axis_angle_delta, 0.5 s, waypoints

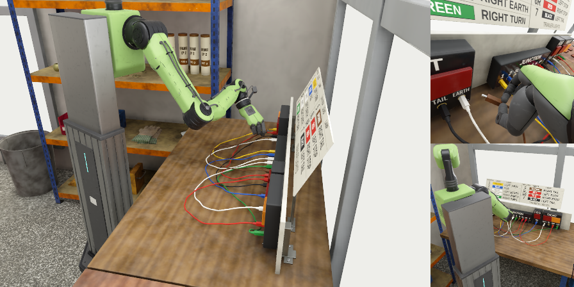R 370 -481 82, 23 -15 -96, -48 -88 2, 0, tips 17 39 106, 19 55 108, 7 45 63, -10 43 56. Base. Camera -793 -1188 697, 70 57 -44, 63 -77 0

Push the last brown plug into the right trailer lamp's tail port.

position: -0.1 0.0 0.1; rotation: 0.45 -0.87 0.22 0.1; thumb: 0.1 0.6 -0.3; index: 0.1 -0.5 -0.3; middle: 0.0 0.0 0.0; ring: 0.0 0.0 0.0
base: -6.3 0.9 -16.8
